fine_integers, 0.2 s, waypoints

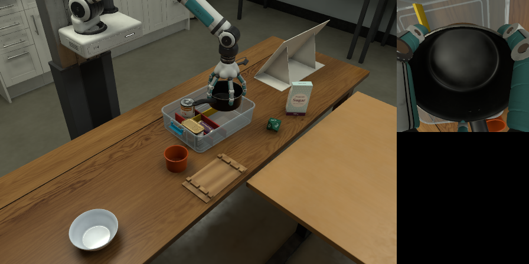R 664 242 179, -1 -1 -100, 37 -93 0, 144, tips 0 -80 147, 76 -24 147, 47 65 147, -47 65 147, -76 -24 147. Base. Camera 1452 -767 1011, -52 56 -64, 73 69 1
66409,24224,17868,30783,5957,-132,14405,0,-7989,14721,7566,-2450,14731,4692,6501,14748,-4705,6470,14744,-7567,-2415,14693,0,0,0

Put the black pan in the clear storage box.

66617,27043,18060,31044,4570,-69,12934,0,-4043,14711,1776,-763,14131,1272,1430,14145,-1295,1380,14143,-1653,-592,13877,-4,-12,0
